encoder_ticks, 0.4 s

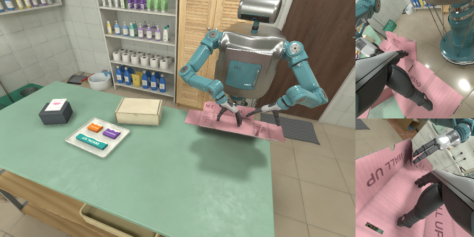R joints 67 20 -60 88 76 -70 -44, 513 -1 795, 10 3 -100, -9 100 2, 96, tips 16 -10 122, 21 106 124, 4 106 126. L joints 50 39 -33 107 79 -99 -52, 452 199 816, 3 17 -99, 16 97 17, 96, tips 15 13 123, 26 -140 101, 4 -153 102. Torso joints 208. Base. Camera 1382 25 1465, -73 -28 -63, -38 92 3
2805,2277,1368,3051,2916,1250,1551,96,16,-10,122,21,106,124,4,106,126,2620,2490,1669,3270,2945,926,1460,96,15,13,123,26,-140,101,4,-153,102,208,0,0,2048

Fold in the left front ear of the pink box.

2803,2274,1361,3044,2911,1248,1551,86,17,-7,123,21,105,124,5,102,127,2586,2556,1730,3334,2967,939,1553,96,15,13,123,28,-151,86,4,-153,102,207,0,0,2048
